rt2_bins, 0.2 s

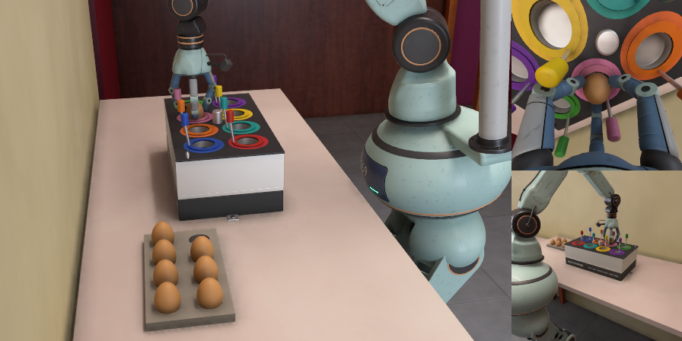R 446 -199 165, -1 0 -100, 90 43 -1, 40, tips 0 -28 147, 24 14 147, -24 14 147. Base. Camera 589 1263 655, -18 -90 -41, -98 20 -1

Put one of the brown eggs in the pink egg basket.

0 129 127 131 128 128 128 168 128 124 128 132 130 128 124 130 128 128 128 128
